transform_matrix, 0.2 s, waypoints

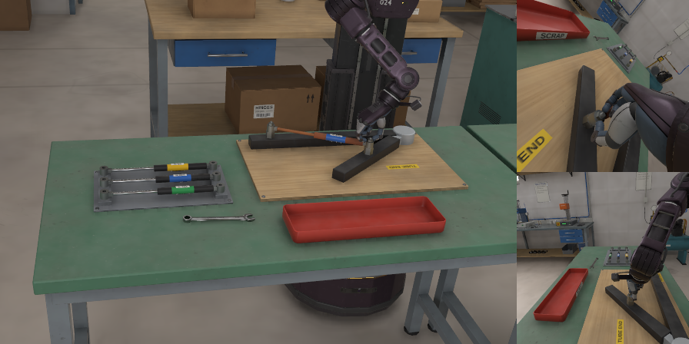R 524 -141 64, 0 1 -100, 27 -96 -1, 10, tips 14 23 90, 15 54 91, 5 37 62, -8 34 55, -18 33 49. Base. Camera 2115 -644 843, -87 11 -48, 9 99 6
matrix: 0.963 0.270 -0.004 0.524 0.270 -0.963 0.005 -0.141 -0.003 -0.006 -1.000 0.064; gripper: 0.010; thumb: 0.014 0.023 0.090; index: 0.015 0.054 0.091; middle: 0.005 0.037 0.062; ring: -0.008 0.034 0.055; little: -0.018 0.033 0.049
base: 0.000 0.000 0.000

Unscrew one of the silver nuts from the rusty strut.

matrix: 0.999 -0.032 -0.002 0.527 -0.032 -0.999 -0.002 -0.139 -0.002 0.002 -1.000 0.067; gripper: 0.007; thumb: 0.014 0.022 0.090; index: 0.015 0.049 0.091; ring: -0.008 0.034 0.056; little: -0.017 0.033 0.050
